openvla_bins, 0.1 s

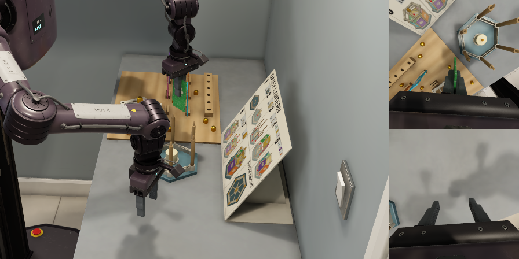R -125 195 1524, -5 82 57, -37 51 -77, 64. L -47 -119 1808, -4 82 57, -73 37 -58, 2. Base. Camera 1123, 4 -82 -57

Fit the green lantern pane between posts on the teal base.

128 128 128 128 128 128 147 130 130 117 129 117 121 0 128 128 128
